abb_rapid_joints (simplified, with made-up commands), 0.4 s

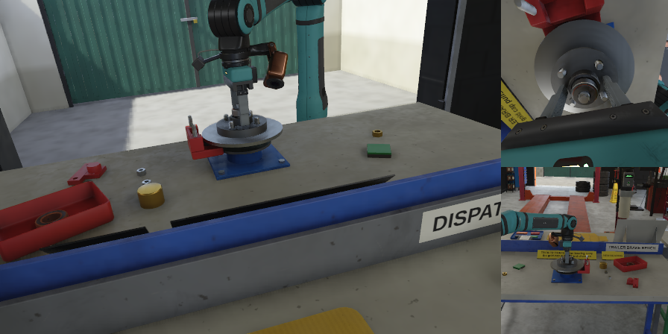R joints 53 -5 105 0 79 -131, 388 -438 116, 0 0 -100, -98 21 0, 67. Camera 1168 -785 371, -82 38 -42, 45 89 -8
MoveAbsJ [53.3,-4.6,105.0,0.0,79.4,-131.0], v10, fine, tool0;
g_MoveTo 66.7;

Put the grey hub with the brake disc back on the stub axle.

MoveAbsJ [53.2,-4.6,103.8,0.0,80.9,-131.0], v20, fine, tool0;
g_MoveTo 59.7;
